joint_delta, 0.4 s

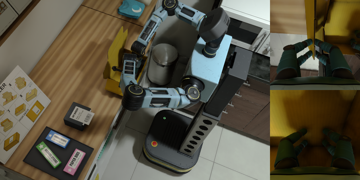R joints 93 19 -117 98 -91 64 -13, 421 -39 17, 0 0 -100, 3 -100 0, 40, tips 19 -28 131, 19 28 131, -19 28 131, -19 -30 131. L joints 111 38 -120 115 -84 73 -17, 410 150 110, 0 9 -100, 2 -100 -9, 0, tips 19 1 128, 19 -13 128, -19 -13 128, -19 0 128. Torso joints 734. Base. Camera 132 992 1520, 13 -51 -85, -92 -38 8

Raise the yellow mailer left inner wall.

R493496495493496495500502t500500500i500502500m500499500r500499501 L498435556465548510527500t500486491i500522489m500521490r500474480 B500500500
